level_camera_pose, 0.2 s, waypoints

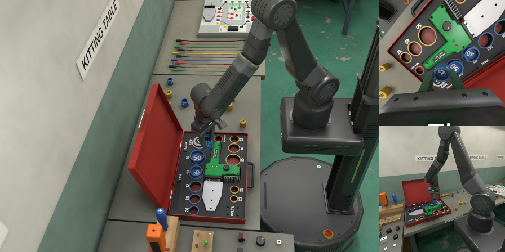R -29 1082 958, 0 100 1, -69 1 -73, 40. Base. Camera 1191, -7 72 69, 100 9 0
R493771489500600501431501427040 B500500500

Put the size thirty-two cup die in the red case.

R488771476500600501434501425032
